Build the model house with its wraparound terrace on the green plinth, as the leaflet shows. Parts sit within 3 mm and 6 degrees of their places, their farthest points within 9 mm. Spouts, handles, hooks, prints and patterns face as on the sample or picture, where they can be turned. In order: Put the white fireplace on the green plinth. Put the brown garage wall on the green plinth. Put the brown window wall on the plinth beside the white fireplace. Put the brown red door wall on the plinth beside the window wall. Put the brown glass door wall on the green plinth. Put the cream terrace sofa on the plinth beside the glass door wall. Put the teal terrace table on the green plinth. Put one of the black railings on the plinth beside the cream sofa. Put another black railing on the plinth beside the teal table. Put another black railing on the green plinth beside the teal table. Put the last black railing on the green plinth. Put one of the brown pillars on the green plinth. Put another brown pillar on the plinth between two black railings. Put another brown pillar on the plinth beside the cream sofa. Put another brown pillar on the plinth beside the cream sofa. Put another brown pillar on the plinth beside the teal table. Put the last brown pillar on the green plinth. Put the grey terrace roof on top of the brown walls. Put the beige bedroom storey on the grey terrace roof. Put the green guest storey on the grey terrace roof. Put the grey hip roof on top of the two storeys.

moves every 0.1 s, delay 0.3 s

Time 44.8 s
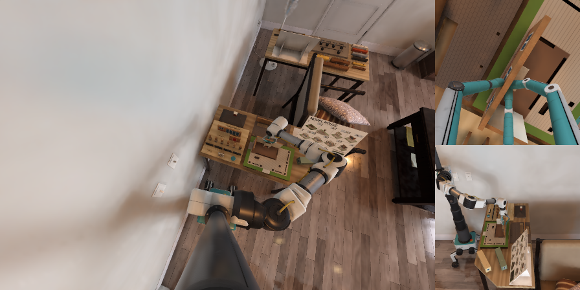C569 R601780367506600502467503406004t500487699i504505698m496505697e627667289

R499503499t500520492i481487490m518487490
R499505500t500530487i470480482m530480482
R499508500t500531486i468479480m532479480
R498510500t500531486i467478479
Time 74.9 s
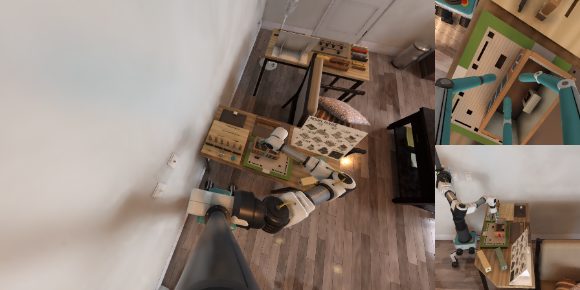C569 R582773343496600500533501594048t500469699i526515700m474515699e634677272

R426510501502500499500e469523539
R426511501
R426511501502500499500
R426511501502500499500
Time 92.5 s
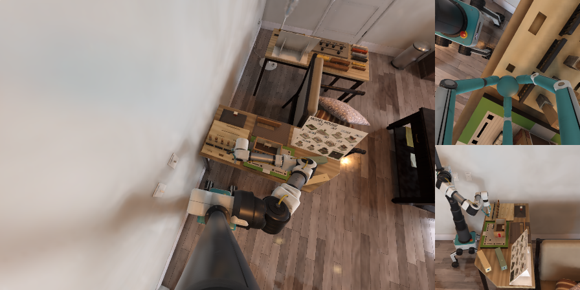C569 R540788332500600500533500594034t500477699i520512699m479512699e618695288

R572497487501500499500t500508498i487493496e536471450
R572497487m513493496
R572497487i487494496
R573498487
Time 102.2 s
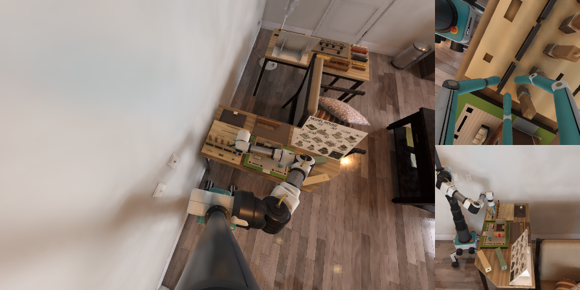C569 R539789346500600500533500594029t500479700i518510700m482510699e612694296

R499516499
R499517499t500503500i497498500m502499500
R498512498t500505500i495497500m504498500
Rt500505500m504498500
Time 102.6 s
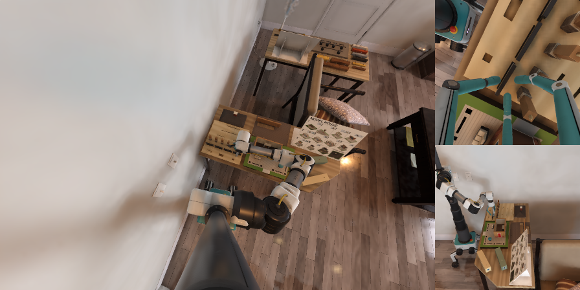C569 R539792346500600500533500594029t500479700i518510700m482510699e611695296

R498502498t500505500i495497500m504498500
Rt500505500i496498500m504498500
Rt500501499i498499499m502499499
Rt500506498i492495497m508495497
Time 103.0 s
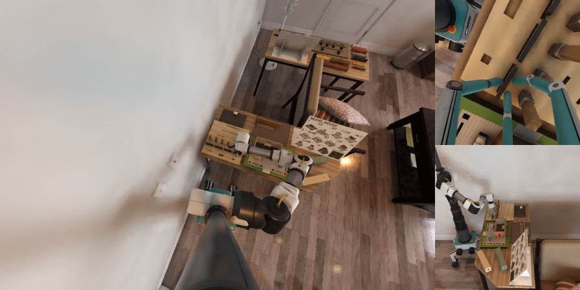C569 R539795346500600500533500594018t500485700i513507700m486508699e611697296

Rt500512495i485491493m515491494
R499498499t500517494i481489491m519489492
R499493499i487489493m512490494
R499488500t500516494i488488494
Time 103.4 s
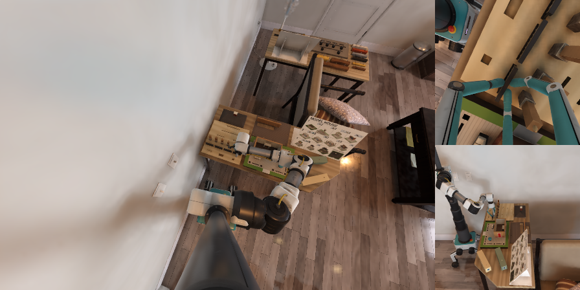C569 R539795346500600500533500594005t500488699i505505698m494505697e611697296

R499480500
R499476500i489488494m510489494
R499479499t500515495i486489493m513490494
hold
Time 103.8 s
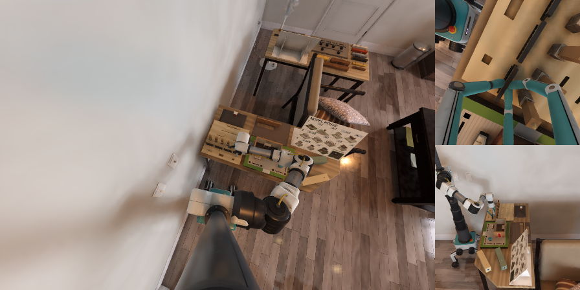C569 R539792346500600500533500594003t500489698i504505697m495505697e611696296

hold
hold
hold
hold
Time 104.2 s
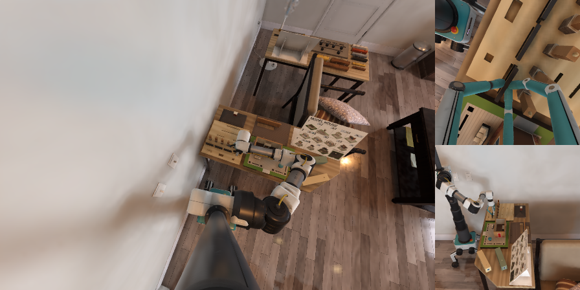C569 R539788346500600500533500594003t500489698i504505697m495505697e612694296

R509498493
R520498486499500500500
R537497476498500500500
R550496468497500500500e538483461
R558496463e542478454
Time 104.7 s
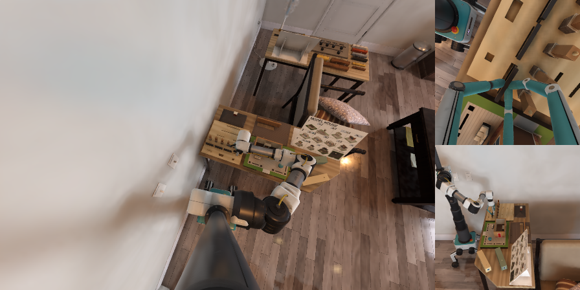C569 R541787344500600500533500594003t500489698i504505697m495505697e614693294

R561497461497500500500
R560499461497499500500
R557501463497499499500
R547506469497499499500
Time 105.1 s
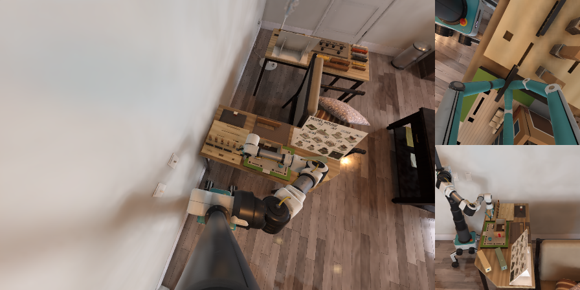C569 R560786333500600497533503594003t500489698i504505697m495505697e626688282

R536509476
R522508485
R511505492
hold
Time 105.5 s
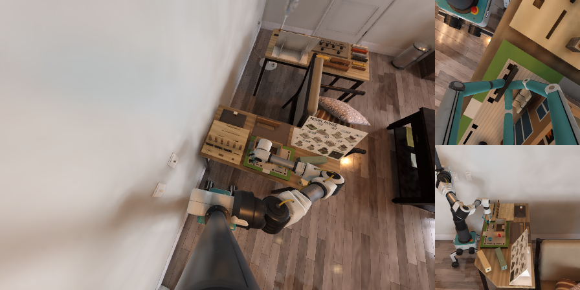C569 R573788325500600495532505595003t500489698i504505697m495505697e633683269

hold
hold
R499499500
R499499502
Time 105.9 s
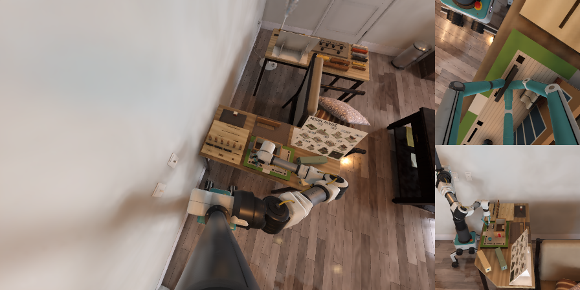C569 R576789323500600494532505595003t500489698i504505697m495505697e634682266

R499500502
hold
R499501500
R499502499
R499503499
R499503499
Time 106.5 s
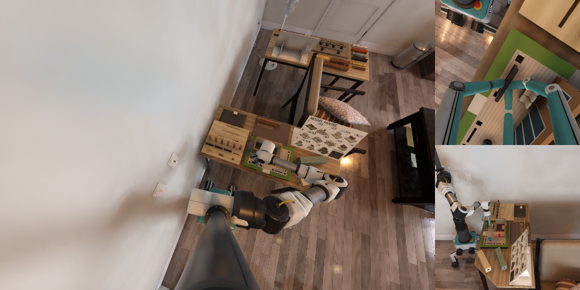C569 R576790324500600494532506595003t500489698i504505697m495505697e634683267

R499503499
R499502499t500511496i490491495m510492495
Rt500504499i497497499m503497499
R499500499t500499500i501500500m499500500
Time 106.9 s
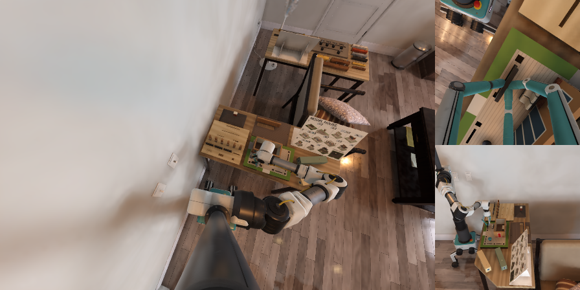C569 R576791324500600494532505595003t500489698i504505697m495505697e634683267

R499498499t500499500i501501500m499501500
R499497499t500499500i502501500m498501500
Rt500498500i502501500m498501500
Ri502501500m498501500
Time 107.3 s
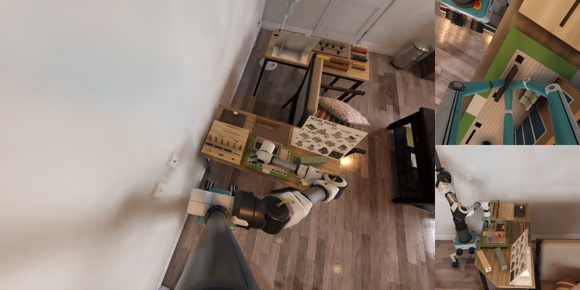C569 R576791324500600494532505595006t500487699i505506697m494506697e634683267

Ri502501500m498501500
Rt500499500i505501501m496501501
Rt500498501i506501502m495501502
Rm495501502
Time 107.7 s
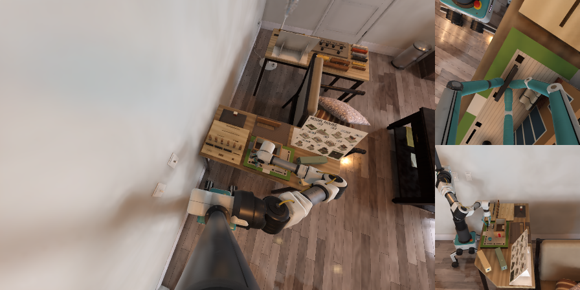C569 R576791324500600494532505595012t500485699i508507697m492507697e634683267

R499498499t500501500i500499501m499499501
R499494499t500505500i497497500m503498500
R499489499t500505500i496497500
R499487499502501500500t500505500i496498500m504498500
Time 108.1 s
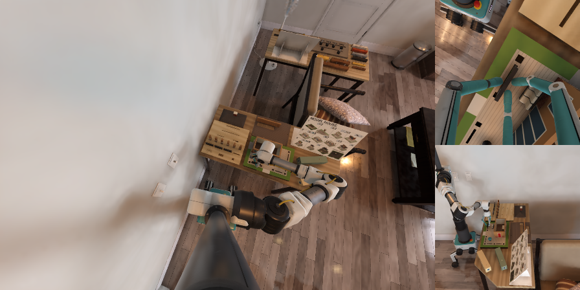C569 R576791324500600494532505595019t500483700i513508699m486508699e634683267

R499488498503501500500t500500499i496497500m503498500
R499491497505501500500t500499500i496497500m503498500
R499495496505500500500i496497500m504498500
R499500496504500500500i496498500m504498500
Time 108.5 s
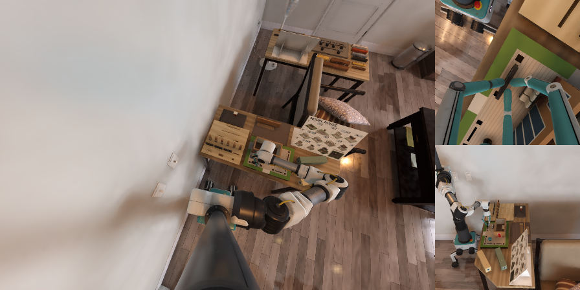C569 R576788324500600495532505594009t500489699i509505699m491506699e635682265

R499504497i497498500m504498500
R498507499t500501500i498500500m501499500
R499508500t500513495i484491492m515491493e500500500
R499510500t500502500i497500500m503499500e500500501
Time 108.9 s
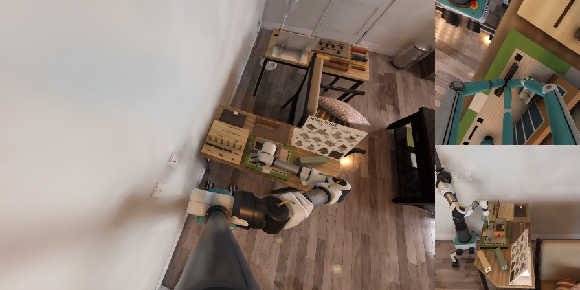C569 R576787323500600500533500594004t500487700i505502700m494504700e636681263

R499510500t500502501m503500501
R498511499t500502501i499501501
R499511499t500505500i499500500
R499511498t500506500i499501500m503500500
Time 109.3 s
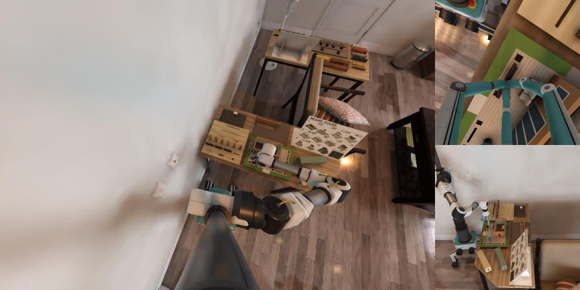C569 R576789324500600500533500594000t500490699i504501700m495502700e636682264

Rt500507499
Rt500513494i486494494m515494494
Rt500525488i471485485m529485485
Rt500534482i460479475m541479475
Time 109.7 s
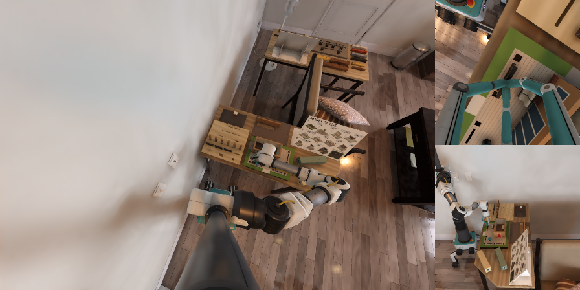C569 R577790325501600501533499594000t500492701i504500699m495501699e636682265

Rt500533484m540480477
R500508497t500532484i461479477
R499500498
R498491498
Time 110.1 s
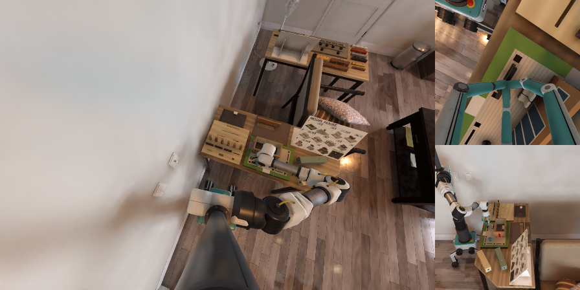C569 R577790325500600501533499594000t500494699i502500697m496500697e636682265

R497483499
R495477501i461478476
R485479506m540479476
R472485513t500530485i462478476m539480476
R457491522t500520491i474484485m528486485
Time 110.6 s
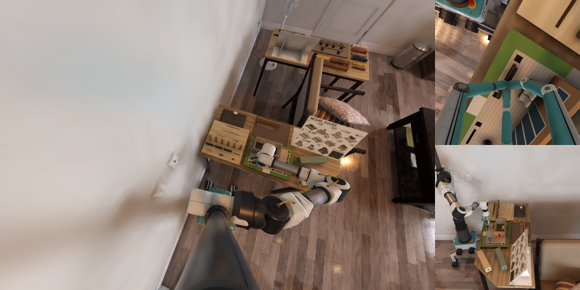C569 R576788324500600500533500594000t500495698i502502698m495500698e636681264

R446495528t500500498i497498496m505499496e476516546
R439498531t500486501i514508501m488509501e469518553
R435499533t500485501i516509501m487510501e464519554
R435501533m488508502e460519553
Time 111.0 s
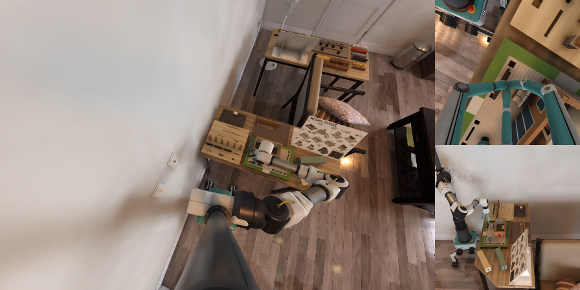C569 R568783328500600500533500594000t500494698i502502698m495501698e631684273

R435501533e457518550
R436502532e455516547
R438503531e454515543
R440505530e453514539
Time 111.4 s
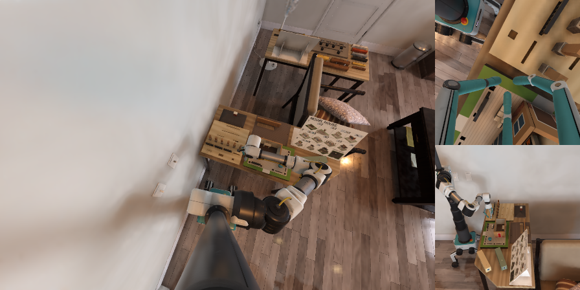C569 R549783338500600500533500594029t500479699i518510699m482510699e619690290

R444507529e454513534
R453510524e460512526
R464512517e469510518
R478510510
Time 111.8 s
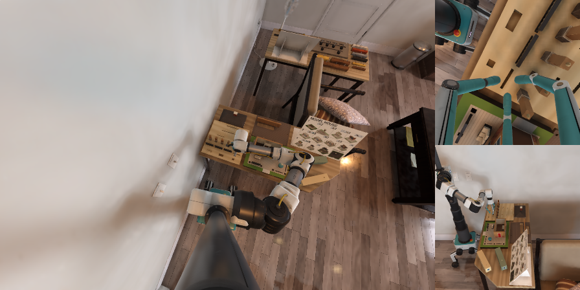C569 R530785347500600499533500594030t500479699i519510699m482510699e604695303

R489506504
hold
hold
hold
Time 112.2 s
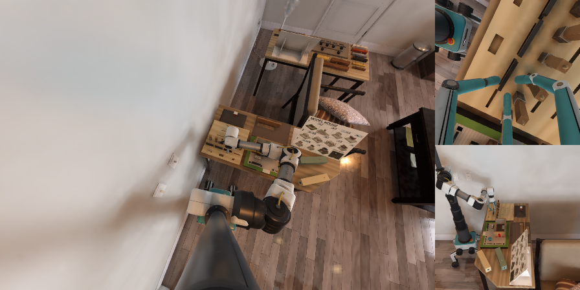C569 R520789353500600500533500594030t500479699i519510699m482510699e597697307

R499505499
R499511499
R499516499
R499517500t500502500i498499500m502499500
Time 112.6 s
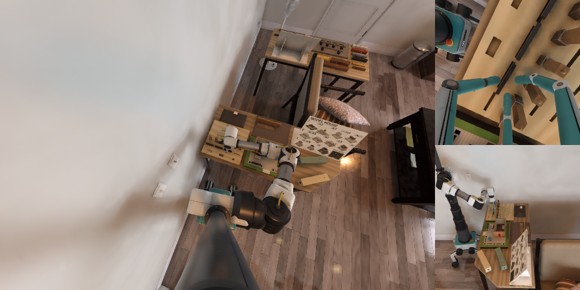C569 R520789353500600500533500594030t500479699i519510699m482510699e596697307

R498512499t500508500i493497500m507496500
R498507498t500501500i498499500m502499500
Rt500507498i491495497m509495497
Rt500504500i497498500m503499500
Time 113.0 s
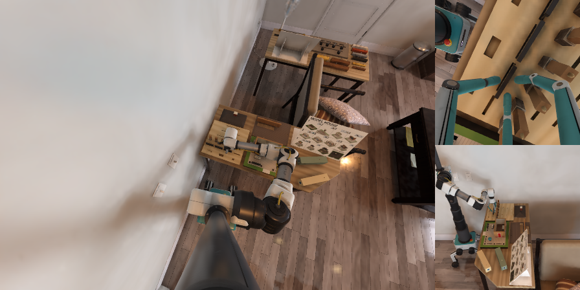C569 R519794353500600500533500594020t500484699i515509699m486508699e595700307

Rt500503501m502499501
Rt500496501i499499502m501499502
Rt500500501i501500500m499500500
Rt500508498i493496497m508495497
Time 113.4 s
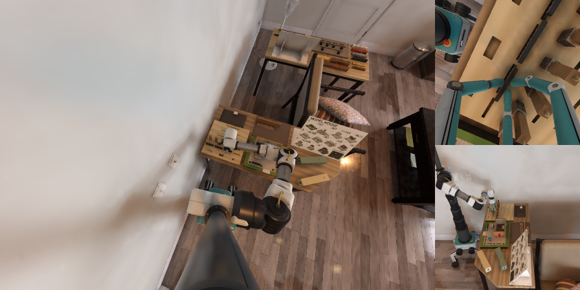C569 R519795353500600500533500594014t500486699i511507699m489507699e595700306

Rt500515495i485492493m515491493
Rt500501499i501500500m500500501
Rt500507498i498496500m502496499
Rt500513495i491491496m510491495
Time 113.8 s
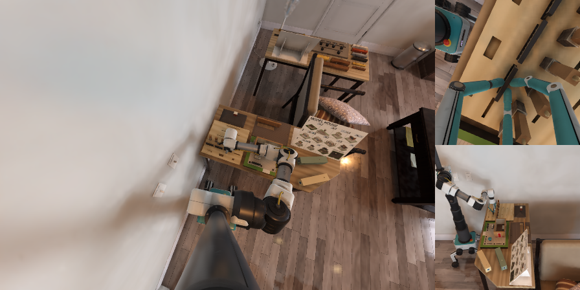C569 R519795353500600500533500594005t500488699i506505697m495505698e595700306

Rt500517494i486488493m515488492
R499498499
R499494499t500517494m513488493
R499488499i488488494
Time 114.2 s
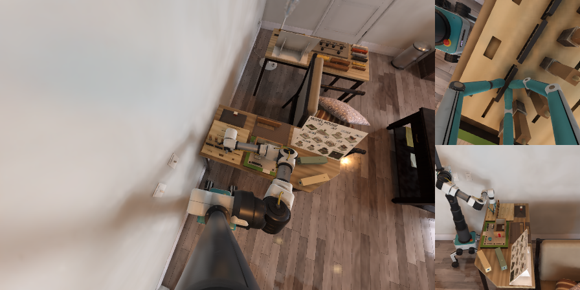C569 R519795353500600500533500594004t500489699i505505697m495505697e595700306

R499480500t500516494m512487493
R499476499
R499480499
R499487499i486490493m515490493
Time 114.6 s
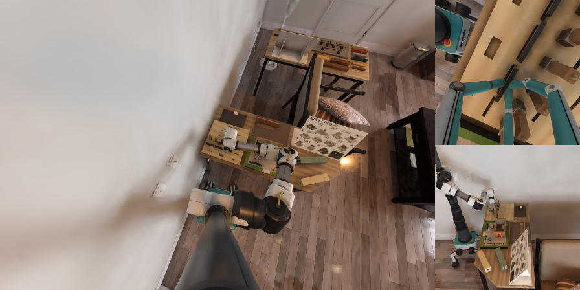C569 R519791353500600500533500594003t500489699i505504697m496504697e596699307

hold
hold
hold
hold
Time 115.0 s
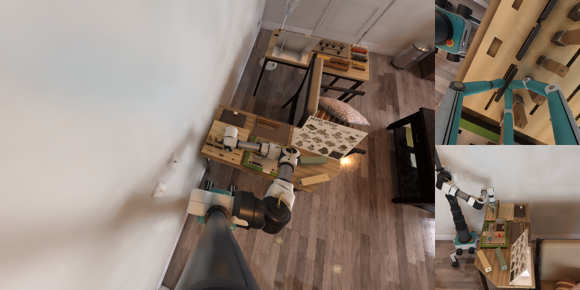C569 R519788353500600500533500594003t500489698i505505697m496505697e597698307

R507493496
R517488491
R534484484e536485481
R549485476e547482471
R560486471499500501500
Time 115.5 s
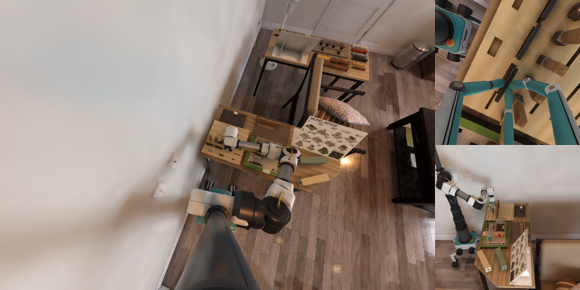C569 R521786352500600500533500594003t500489698i505505697m496505697e599697306

R566488469
R567489468
R568490468
R568491468499500500500e546475446
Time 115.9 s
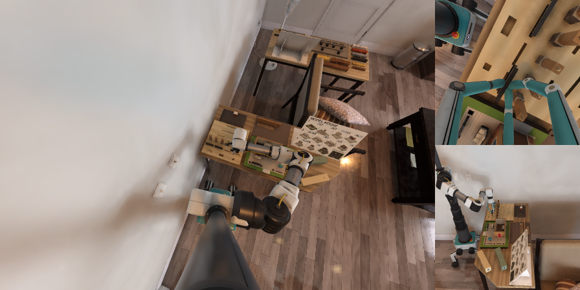C569 R538782345499600500533500594003t500489698i505505697m496505697e614691296

R568491468e543471444
R567491468498500500500
R567491468
R567491468
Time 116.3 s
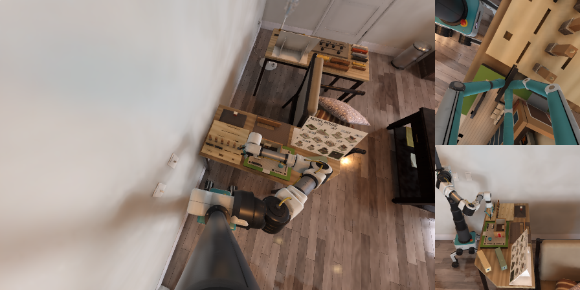C569 R558779335499600499533501594003t500489698i505505697m496505697e628684280

R568491468499501500500
R568491468i486489493m514488493
R568492468499500500500
R567494469499500500500
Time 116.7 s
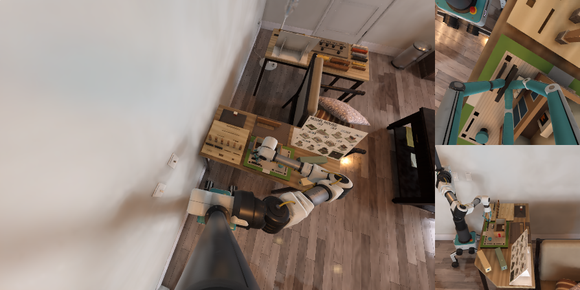C569 R579777326498600498533502594003t500489698i505505697m496505697e638676262

R565497469
R563503470499500500500
R560509472499500500500
R553519475
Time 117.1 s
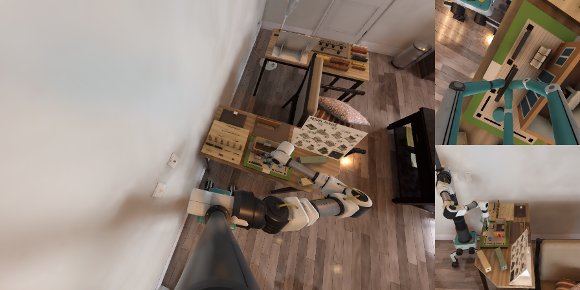C569 R603776316498600497533503594003t500489698i504505697m496505697e642668245

R545527479
R532533484
R520532490
R509524494
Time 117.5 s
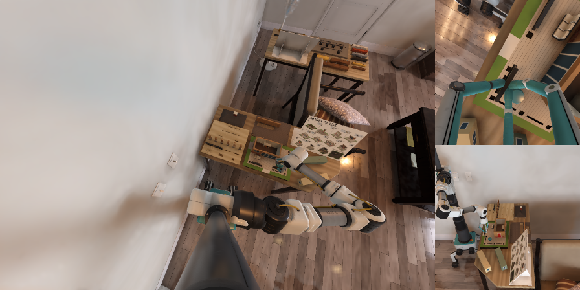C569 R619782309497600496533504594003t500489698i504505697m496505697e643663235

hold
R499504499500500500500
hold
R499499499
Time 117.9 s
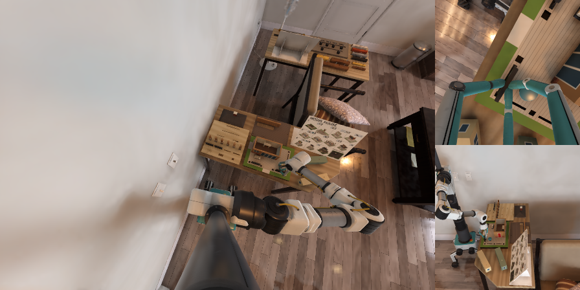C569 R623789307498600496533504594003t500489698i504505697m496505697e642665235

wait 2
R499499501
R500499502501499500500
hold
R500500501
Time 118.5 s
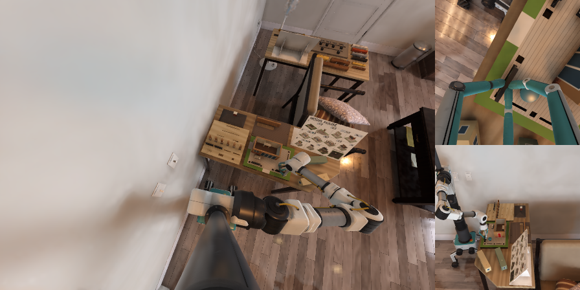C569 R623789307497600496533505594003t500489698i504505697m496505697e642665235

R499501500
R499502499
R498503499
R499503499
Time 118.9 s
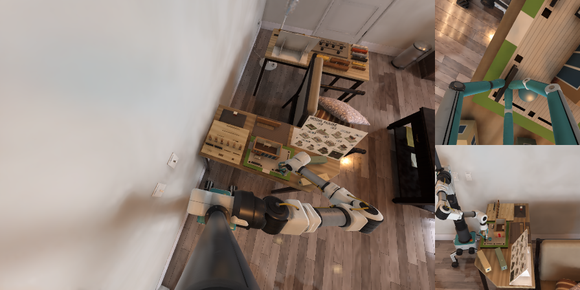C569 R623790308497600497532504595003t500489698i504505697m496505697e642665236

hold
R499502499t500512496i489492495m511491495
Rt500504499i496497499m504497499
R498500499t500499500i501500500m499500500
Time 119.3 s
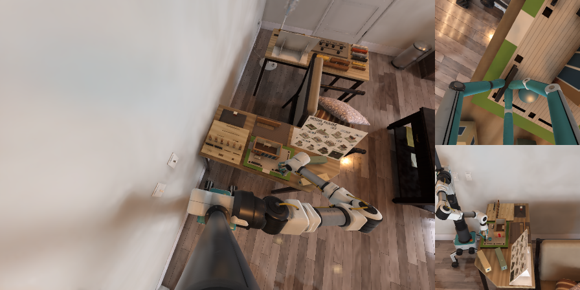C569 R623791308497600497532504594003t500489698i504505697m496505697e642666236

R499498499t500499500i501500500m499500500
R499497499t500499500i502501500m498501500
R499496499t500498500i502501500m498501500
Rt500497500i503501500m497501500
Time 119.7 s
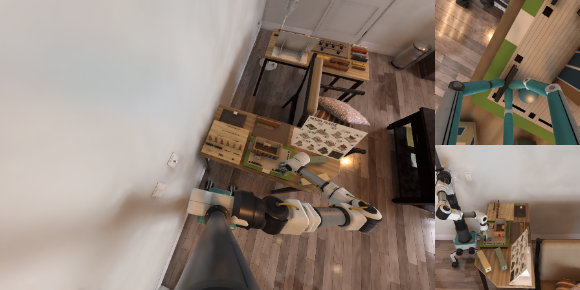C569 R623791308497600497532504594007t500487699i506506698m494506698e642666236

hold
Rt500499500i504501501m495502501
Ri505501501m495502501
Rt500499500m495501501
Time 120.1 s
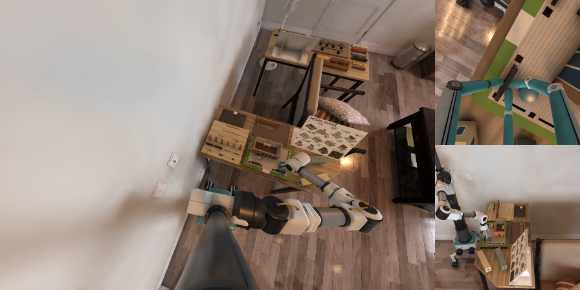C569 R623791308497600497532504595013t500484699i509507698m491507698e642666236

R498498500t500501501i500499501m500498501
R498492499t500504501i498498501m503497501
R498487499501500499500i497498500
R498486498502500498500t500506500i496498500m505497500
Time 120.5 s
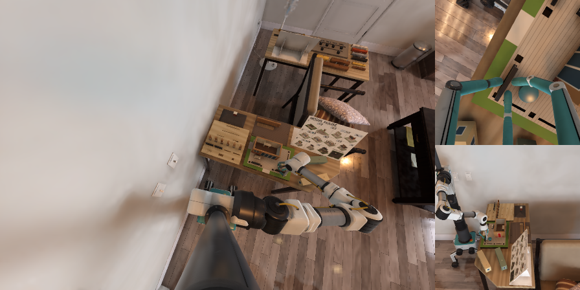C569 R623791308497600497532504595019t500484699i513508699m486508699e642666236

R498489497503501497500t500507499i496498500m505497499
R497495497t500506499i496498500m505497499
R498501498t500505500i496498500m505497500
R498505499501500499500t500504500i496498500
